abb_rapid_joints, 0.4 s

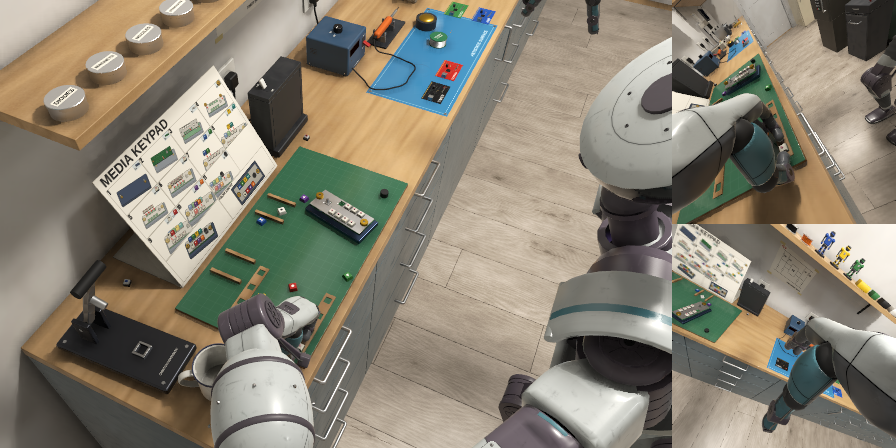R joints 102 132 -47 130 112 -70 12, 326 -561 405, 0 0 -100, 100 -9 0, 119, tips 21 -14 152, 30 130 154, 6 130 155. L joints 102 64 -89 116 103 -56 -47, 574 198 14, 0 5 -100, 1 100 5, 10, tips 24 -37 133, 26 -80 135, 9 -54 93. Torso joints 440. Camera 262 696 1097, 27 -58 -77, -90 -43 1
T_ROB_R: MoveAbsJ [102.0,131.6,-46.8,129.7,111.7,-70.3,11.8], vmax, fine, tool0;
T_ROB_R: g_MoveTo 119.0;
T_ROB_R: Set_thumb [21.3,-13.6,151.9];
T_ROB_R: Set_index [29.9,129.6,153.6];
T_ROB_R: Set_middle [5.8,130.3,154.5];
T_ROB_L: MoveAbsJ [101.7,64.0,-89.4,115.7,102.7,-55.8,-47.0], vmax, fine, tool0;
T_ROB_L: g_MoveTo 9.7;
T_ROB_L: Set_thumb [23.9,-37.0,133.5];
T_ROB_L: Set_index [26.1,-80.0,135.0];
T_ROB_L: Set_middle [8.7,-54.2,92.6];
Set_torso [439.8];

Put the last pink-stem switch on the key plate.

T_ROB_R: Set_thumb [21.2,-13.5,151.9];
T_ROB_R: Set_index [30.0,129.5,153.6];
T_ROB_L: g_MoveTo 1.2;
T_ROB_L: Set_thumb [23.9,-41.9,133.5];
T_ROB_L: Set_index [26.4,-71.5,135.2];
T_ROB_L: Set_middle [8.7,-54.0,92.3];
